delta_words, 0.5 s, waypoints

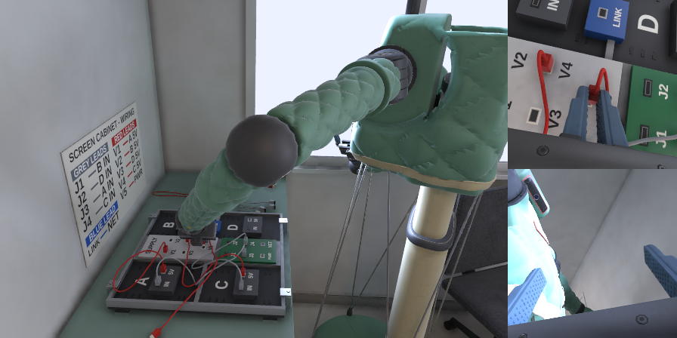R 399 485 1448, -40 -86 -32, -78 14 60, 110. L -162 714 1006, 4 78 63, 100 0 -6, 11. Base. Camera 1664, 0 41 91, 100 -1 0

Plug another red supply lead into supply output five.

R right 0 tipaway 0 L down 11 away 5 tipnear 5 close 11 B500500500
